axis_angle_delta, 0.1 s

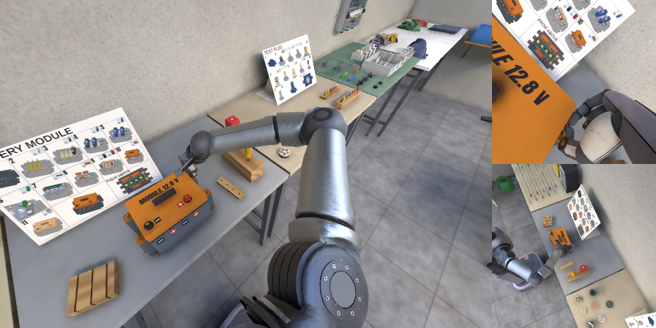R 529 -248 115, -4 10 -99, 100 -8 -5, 0, tips 14 28 91, 16 44 92, 5 37 54, -8 36 48. Base. Head -48 49. Camera 103 -61 643, 44 -49 -75, -75 -66 0

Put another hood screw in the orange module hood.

position: 0.0 0.0 -0.4; rotation: 0.63 0.78 0.06 0.4; gripper: 0.0; thumb: 0.0 0.5 -0.2; index: 0.1 -0.5 -0.3; middle: 0.0 0.0 0.0; ring: 0.0 0.0 0.0
base: 0.0 0.0 0.0
head: 0.1 -0.1
